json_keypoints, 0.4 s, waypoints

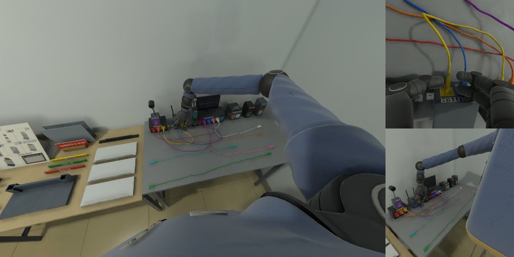R 799 -76 836, -1 20 -98, -5 98 20, 24, tips 0 -23 158, 15 22 160, -15 26 161. Base. Head -12 50. Camera 134 -22 1618, 62 -13 -77, -21 -98 0
{"arm": {"points": [800.2, -100.3, 953.8, 800.0, -97.9, 831.8, 797.8, -54.6, 840.7], "thumb": [0.0, -22.9, 158.4], "index": [15.2, 22.0, 160.0], "middle": [-15.2, 25.8, 161.3]}, "base": [0.0, 0.0, 0.000], "head": [-0.210, 0.874]}

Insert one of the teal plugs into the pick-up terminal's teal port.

{"arm": {"points": [732.1, -119.9, 986.1, 731.4, -129.8, 864.6, 735.1, -87.9, 868.6], "thumb": [0.0, -23.4, 158.8], "index": [15.2, 22.3, 160.1], "middle": [-15.2, 21.7, 160.3]}}
